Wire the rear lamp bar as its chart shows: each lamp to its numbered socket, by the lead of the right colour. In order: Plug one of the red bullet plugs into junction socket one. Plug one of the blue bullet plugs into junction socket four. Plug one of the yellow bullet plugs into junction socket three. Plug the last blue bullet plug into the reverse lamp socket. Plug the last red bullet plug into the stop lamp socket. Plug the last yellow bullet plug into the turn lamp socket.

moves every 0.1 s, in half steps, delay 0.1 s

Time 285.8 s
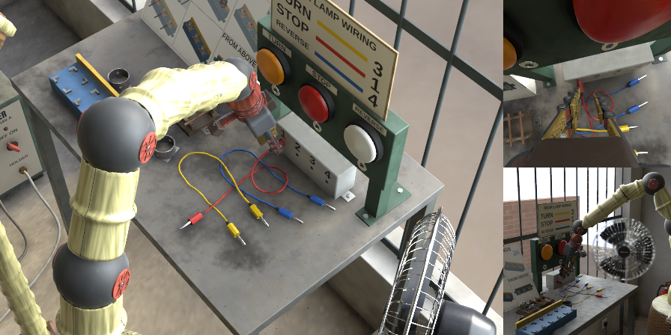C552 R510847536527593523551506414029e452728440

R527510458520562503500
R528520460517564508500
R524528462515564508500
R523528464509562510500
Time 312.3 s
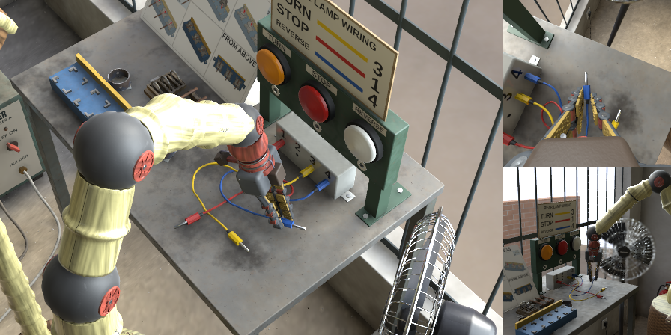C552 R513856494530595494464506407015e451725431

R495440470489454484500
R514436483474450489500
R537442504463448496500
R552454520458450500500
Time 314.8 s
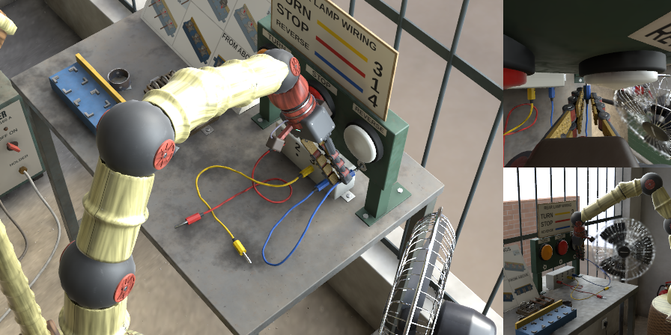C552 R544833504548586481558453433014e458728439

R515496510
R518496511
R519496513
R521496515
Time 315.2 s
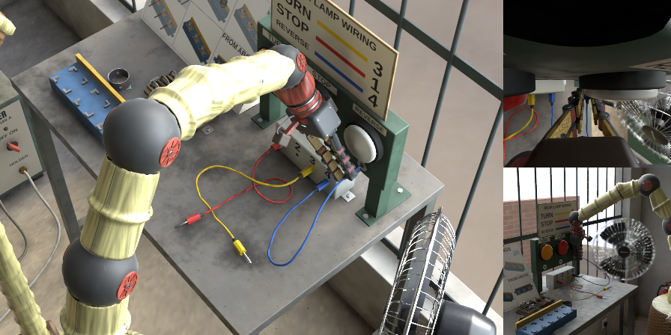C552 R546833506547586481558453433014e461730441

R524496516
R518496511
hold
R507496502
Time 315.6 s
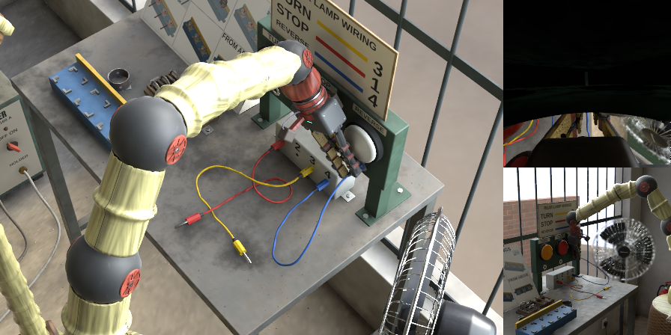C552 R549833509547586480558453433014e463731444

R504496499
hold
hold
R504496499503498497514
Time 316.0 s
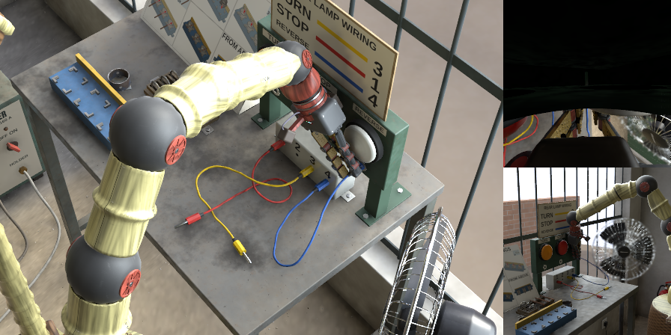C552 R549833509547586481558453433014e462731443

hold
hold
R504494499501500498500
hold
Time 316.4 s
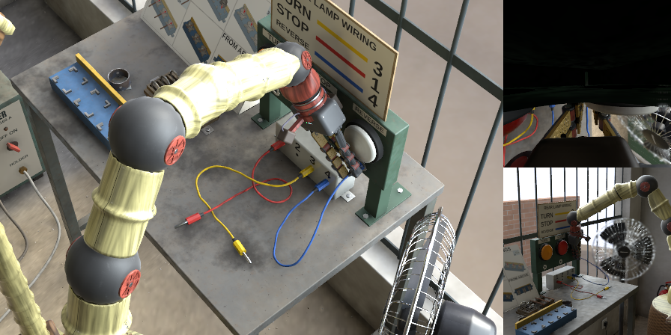C552 R549833509548586482558453433018e462731443

R497496497
hold
hold
hold
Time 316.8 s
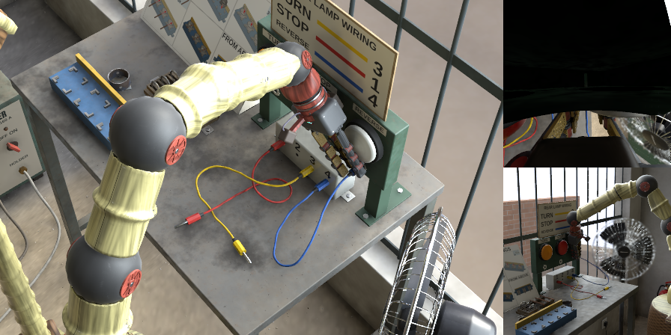C552 R549833509548586482558453433029e462731442

hold
hold
R491486497
R476474497500498500500
R453458495502488501500
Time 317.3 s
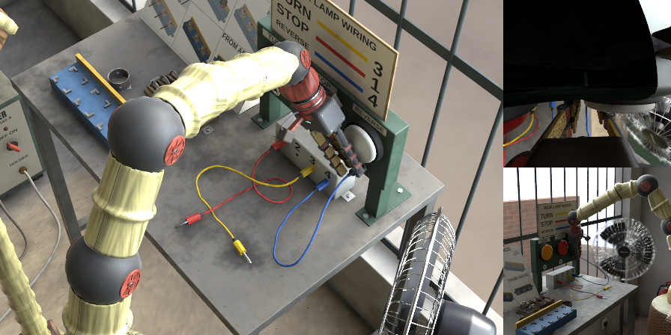C552 R548831509548586482558453433029e461730442

R435454492503478503500
R436472490504464505500
R447498491504454507500
R458512492506448507500
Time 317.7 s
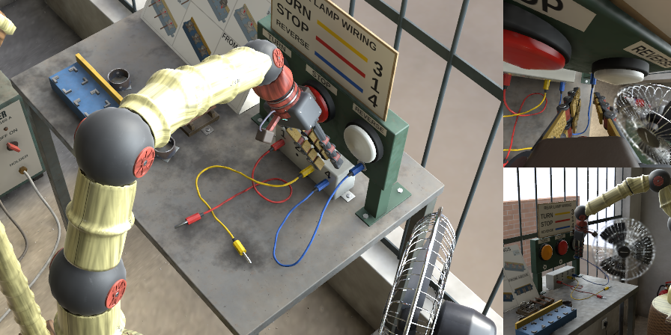C552 R535825508549587494571456446029e452724432

R462512492508448506500
R460512491508448506500
R459512489506448505500
R462512491506446505500
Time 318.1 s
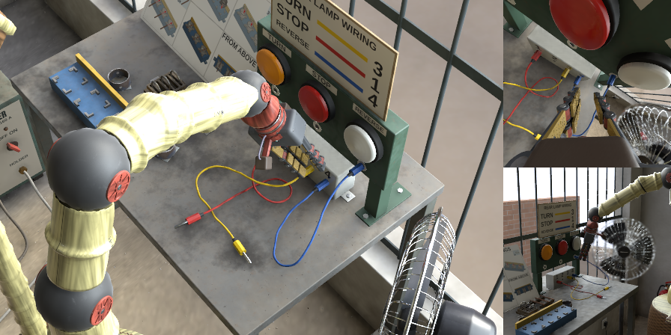C552 R528828507545588514587460471029e445720419

R462512492506446505500
R462512492505446503500
R462512492503446503500
R462512492501446502500
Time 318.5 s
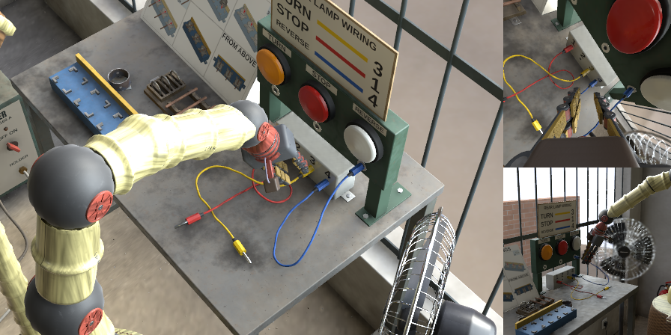C552 R519832505532588534592462511029e441719411

R460512493501444502500
R458514494498440501500
R458514494498440501500
R457514494499438498500
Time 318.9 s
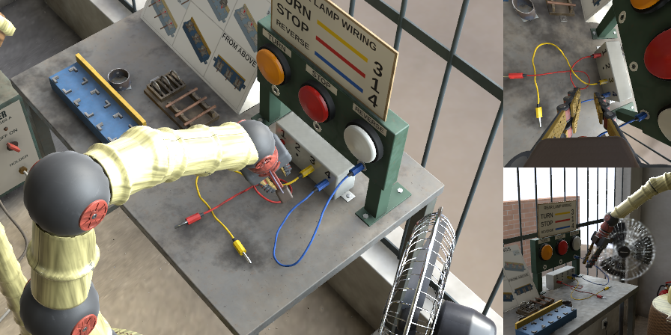C552 R511835504518589543582462543029e440719409

R455514497498438494500
R453516495497436490500
R453516495498434488500
R451516496496436487500
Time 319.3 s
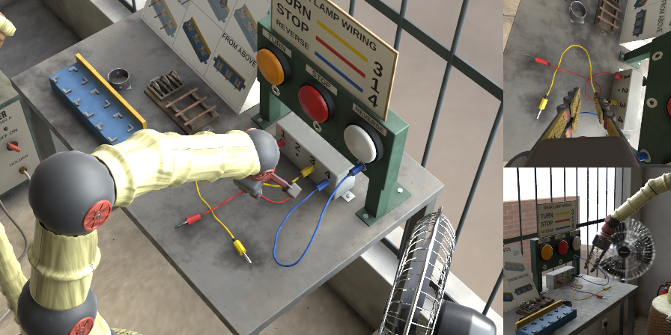C552 R501840504500589545547460579029e441720409

R453516495494438485500
R455516497488442489500
R462514497482448495500
R469512501477456499500
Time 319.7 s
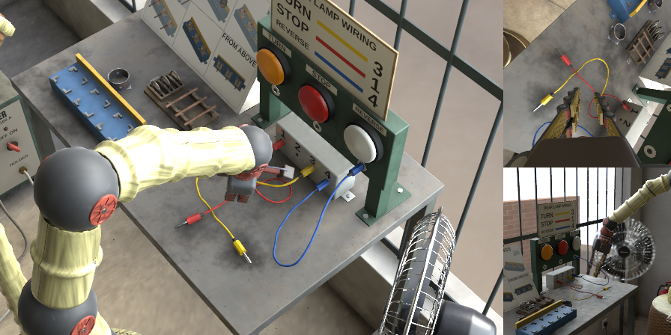C552 R492843503491592538509462592029e442720412

R471512500473460502500
R473512500472462504500
R473512500472462504500
R469516501475462505500
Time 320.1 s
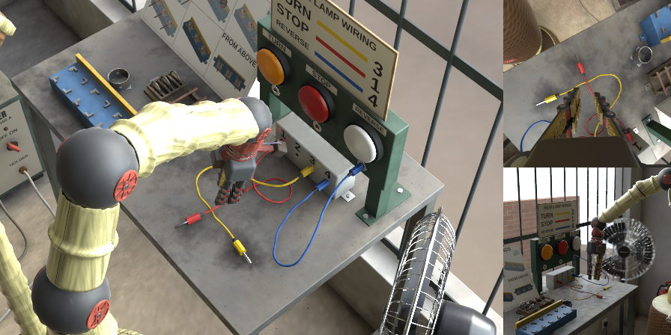C552 R486846504482597516479481596029e447722421

R465520500475462505500
R460530497478466504500
R455536497484474503500
R463530496492486502500
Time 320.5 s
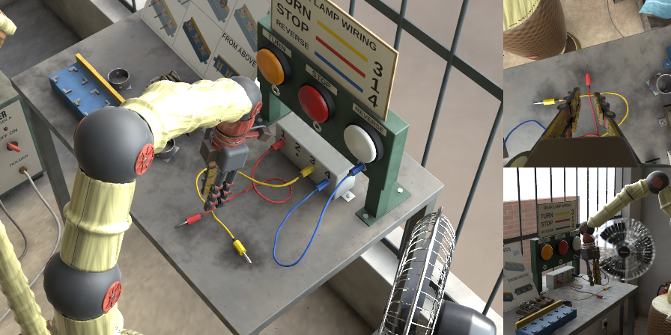C552 R477853504478597490452498588029e451726434

R478518496
R491508497
hold
R499498498500500500500
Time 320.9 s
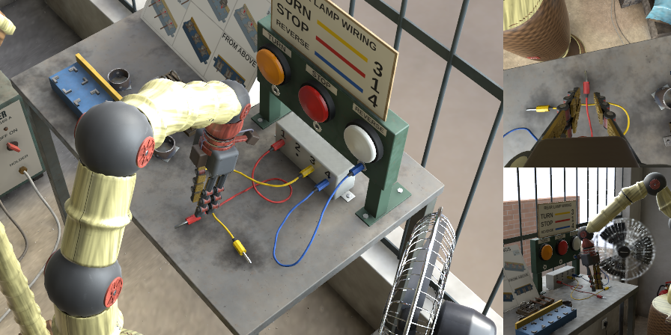C552 R473857504478597487449500586029e451728438

hold
hold
hold
R498508494
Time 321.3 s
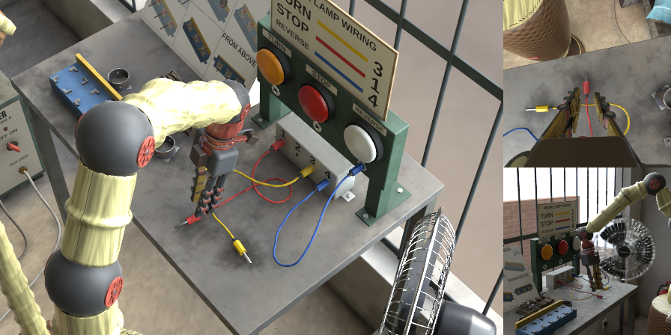C552 R473857504478597487448500586029e451728438

R496522493
R491530492
R491530492
R494524493
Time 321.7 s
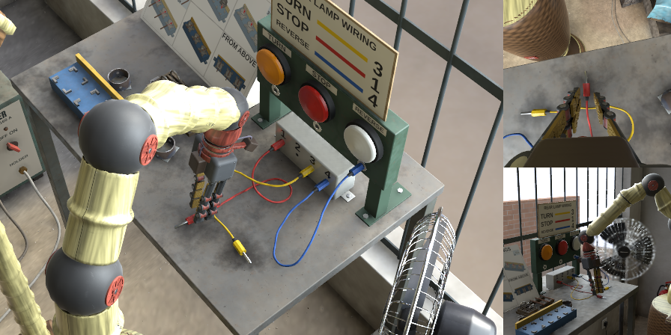C552 R472862504478597486448500586029e452729440

R496514493
R497504497
hold
hold
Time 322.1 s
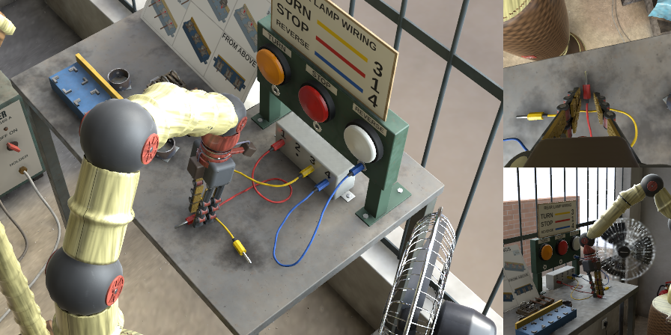C552 R471865503479597487449500586029e452730441

R497502497501500502471
hold
hold
hold
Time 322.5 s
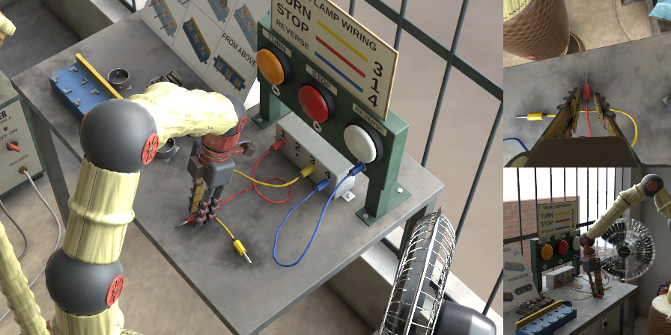C552 R472865503479597487449500586027e452730441

hold
hold
hold
hold
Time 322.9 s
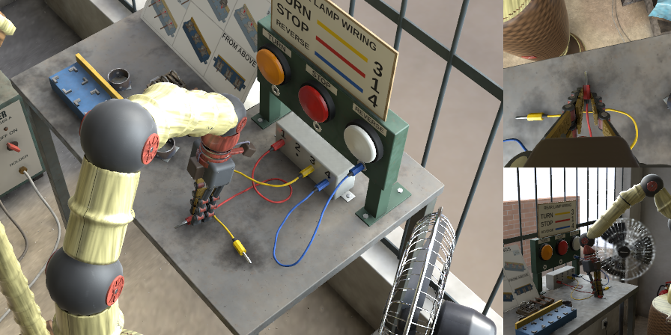C552 R471865503478597487449500586015e452730441

hold
hold
R499488498
R499472498502502501500
R501448498508514500500
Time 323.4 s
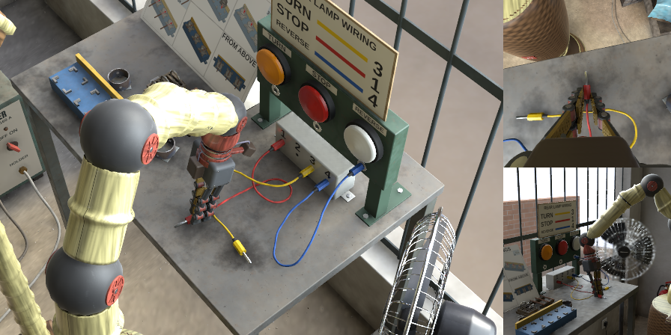C552 R471865503478597487449500586014e452730441

R503436495516526497500
R507442494522532498500
R507458496524536497500
R508470498525538499500
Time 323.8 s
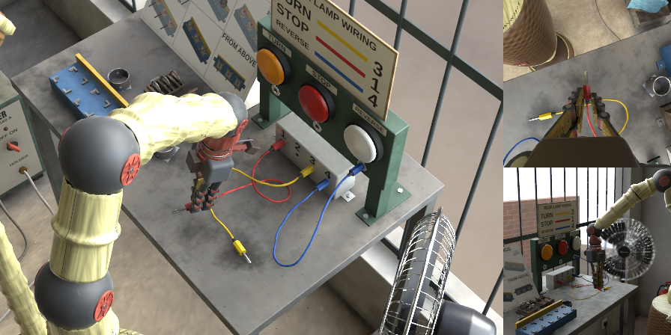C552 R472853502478598504466489593014e447724428

R508472500525536499500
R510472499525538501500
R512472498524540503500
R517472501521546506500
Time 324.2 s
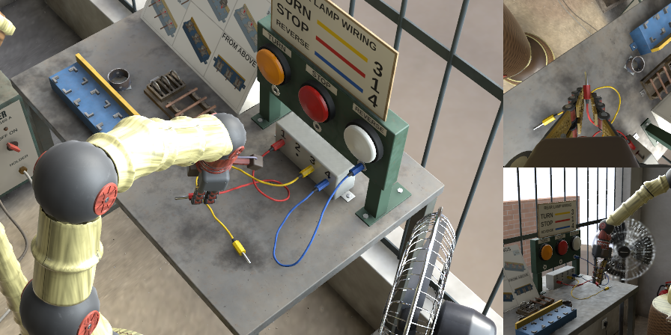C552 R474848503482595527493471595014e441721415

R525470505515554508500
R528472508509558510500
R530474510505560511500
R533478511503560512500
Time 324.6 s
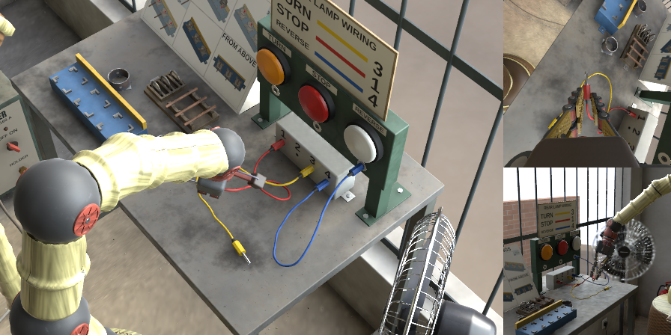C552 R479842504490590542533463587014e437720407

R533482513503562510500
R533486513502560506500
R533486513501560504500
R531488512501558502500
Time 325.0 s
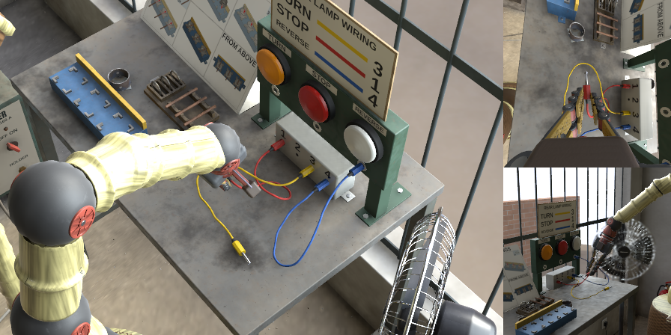C552 R486839507502589545566465566014e435719405

R529490512502556499500
R529490512499552498500
R527490513499550498500
R527490513499550498500
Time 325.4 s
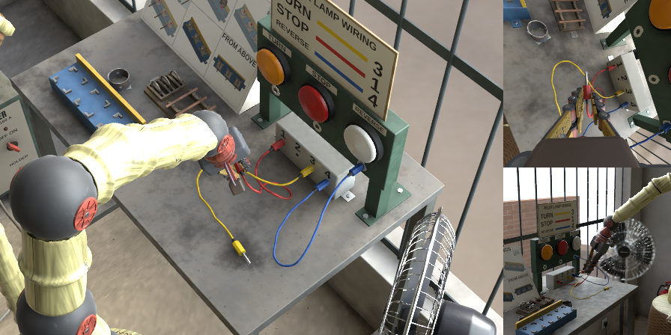C552 R493838511519589541587465534014e436719407

R527492513499552498500
R529490512499552496500
R529490514496552495500
R529488514494554495500
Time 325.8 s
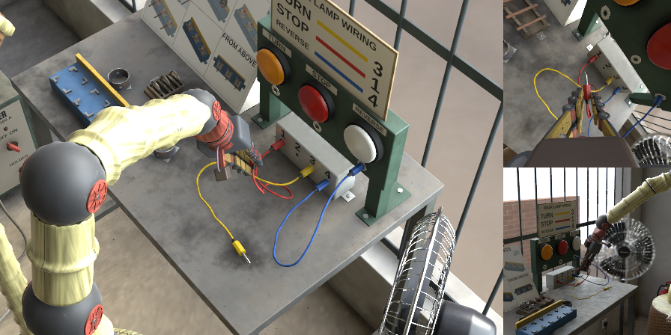C552 R499836515536589528593464496014e438719413

R530490516494554495500
R530492516494552493500
R530492516494550493500
R530490516494550493500
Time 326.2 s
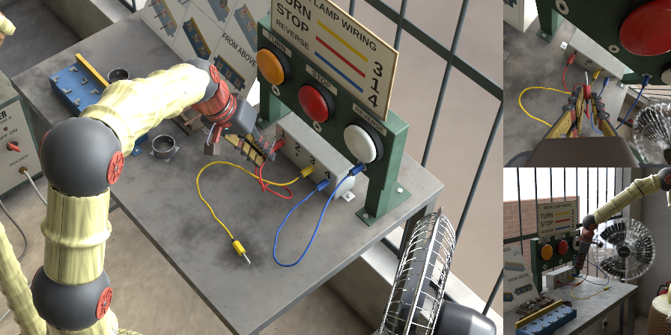C552 R505835518545589510586460467014e442722426

R530492518494550493500
R536492523496548493500
R543494527496540493500
R540494523496526495500
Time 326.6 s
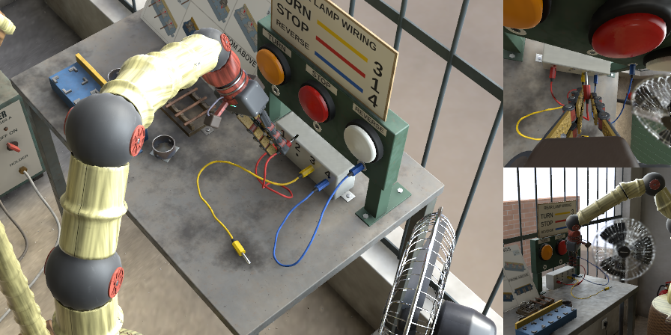C552 R513833524548587487564455438014e447728442

R528496517499512496500
R515494508
hold
hold
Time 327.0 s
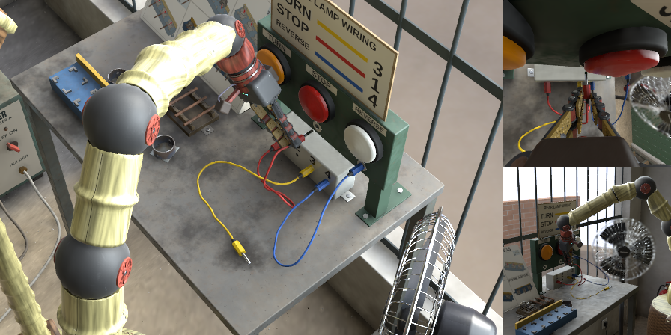C552 R519833528549585481557453433014e451732450

R499498498
hold
hold
hold
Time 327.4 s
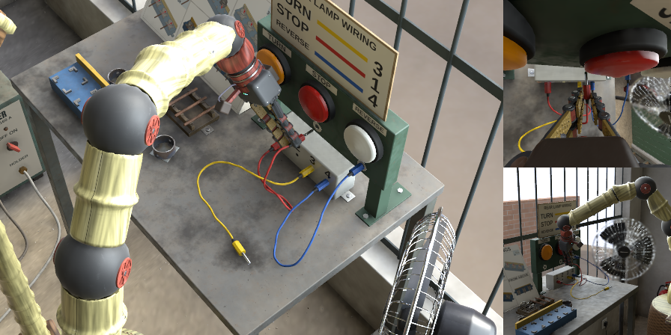C552 R519833528549585482557453433014e451732450

R502494501500502500500
R508492506
R511494509
R513496509
R512496507
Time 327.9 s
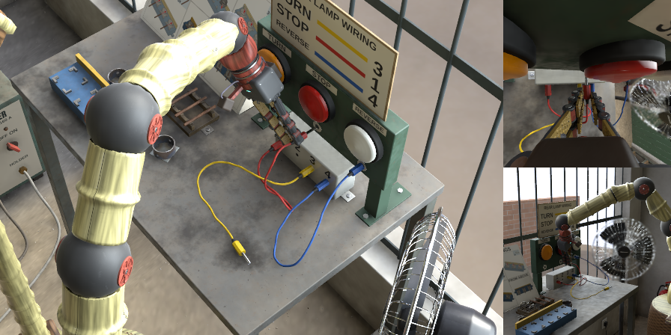C552 R520833529548585481557453433014e452733452

R512496507
R513496509
R514496511
R516496512
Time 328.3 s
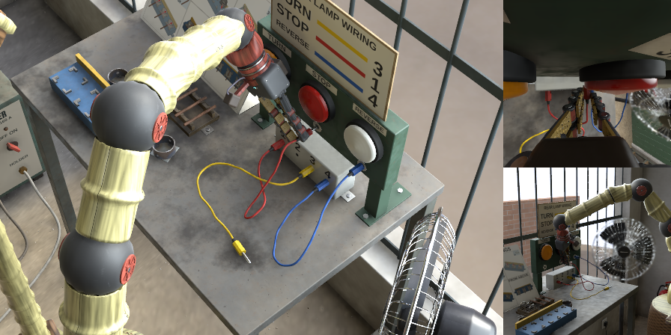C552 R523833531548585481557453433014e454735454

R519498513502500499500
R520496513
R524496516
R519496513
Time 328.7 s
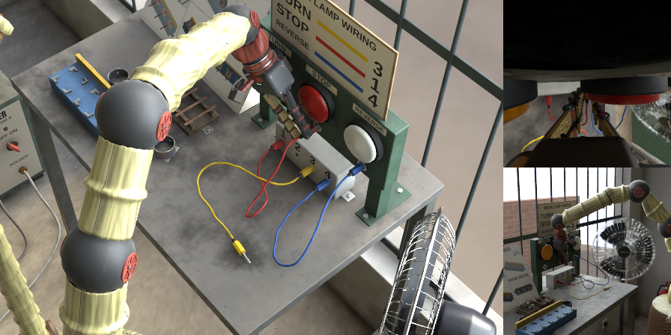C552 R526833534547586480557453433014e456737457

hold
R507496502
R504496499
hold
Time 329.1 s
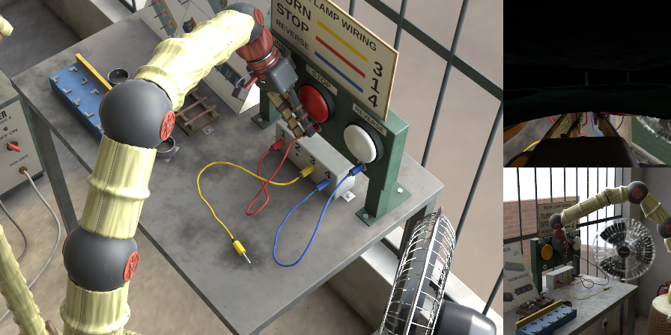C552 R527833535547586480557453433014e457738458

hold
R504496499501500498515
hold
hold
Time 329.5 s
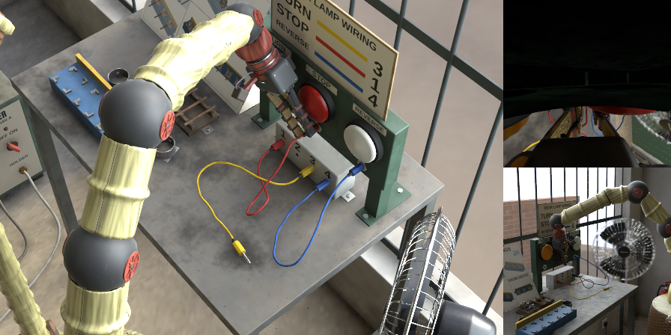C552 R527833535547586480557453433014e456737458

hold
hold
hold
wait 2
R497494497
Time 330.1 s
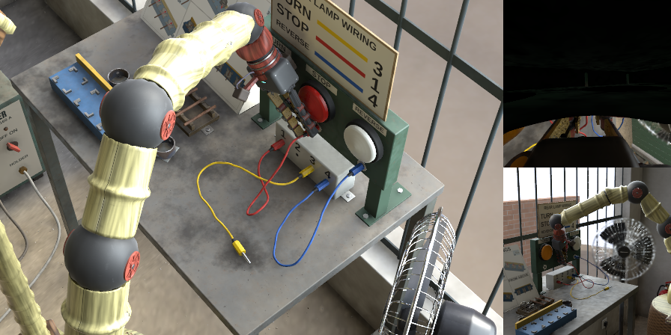C552 R528833535548586481557453433024e457737458

hold
hold
hold
R491488497
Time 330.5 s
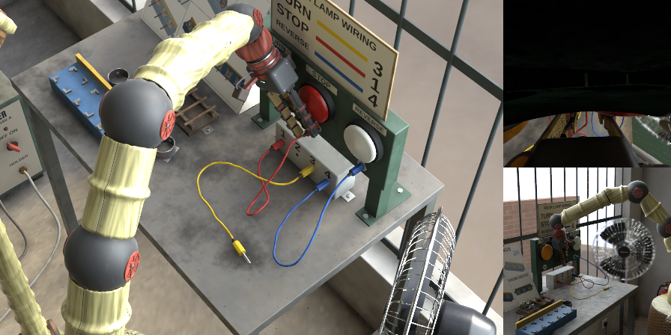C552 R527833535548585481557453432029e456737457

R479476494
R459460487502508501500
R443454477507518502500
R447474468515532502500
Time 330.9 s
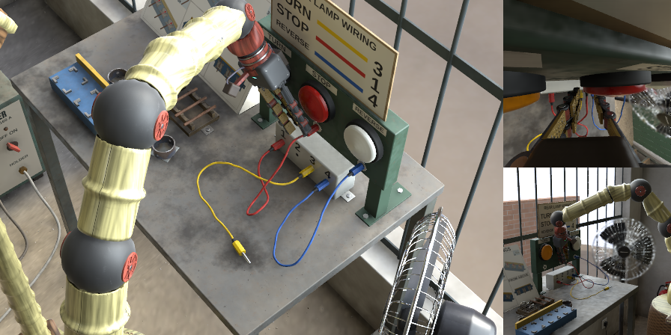C552 R521827533547586480554454430029e454735455

R460504456525542499500
R472518454534544494500
R475516457539540492500
R475514459541536492500
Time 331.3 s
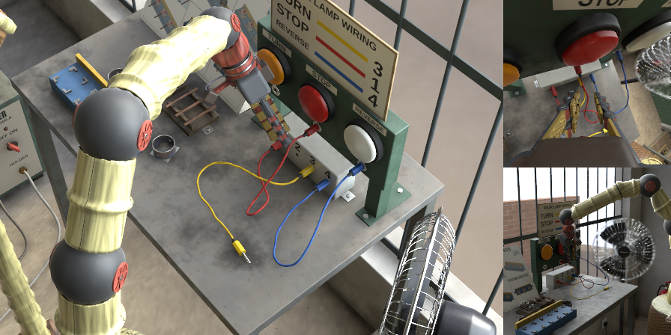C552 R513828525544588485530470409029e449730446

R476516461543536491500
R473518460543538496500
R472520454542542502500
R470522448538546508500
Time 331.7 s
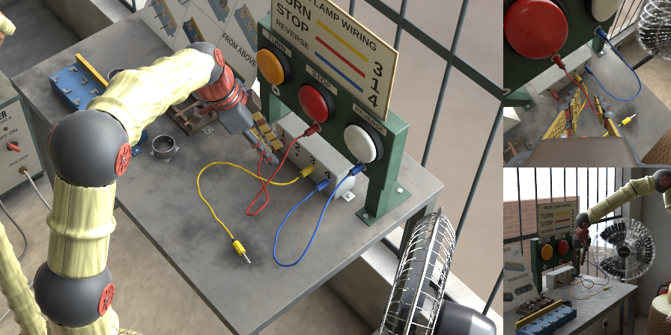C552 R508833517547588501502500400029e444724431

R467526445533550513500e488488460
R465528444530554516500e490490465
R465528446526554517500e491494469
R468528447516552518500e497500484
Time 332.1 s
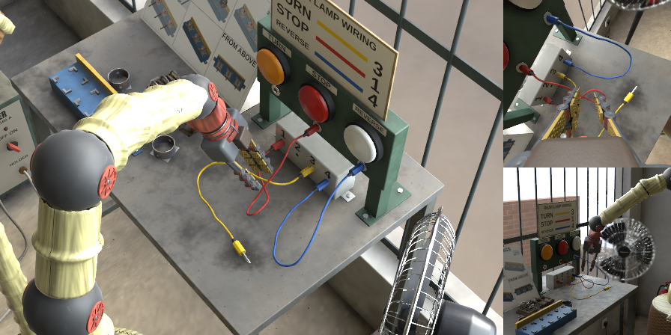C552 R501839506540591507464522409029e440722420

R472524454504550520500e506502505
R477522463494546521500e516504526
R480522468487540520500e523508541
R480524468483538520500e527512548
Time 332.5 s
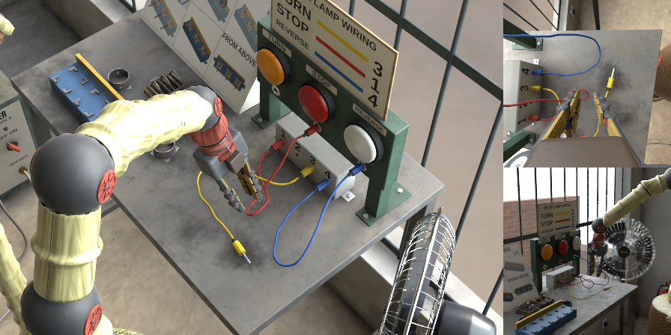C552 R495845497528596497432517429029e440722419

R480528468482536516500e527514550
R480534466484528511500e521514544
R478538467487520506500e516512533
R483532472e510510520
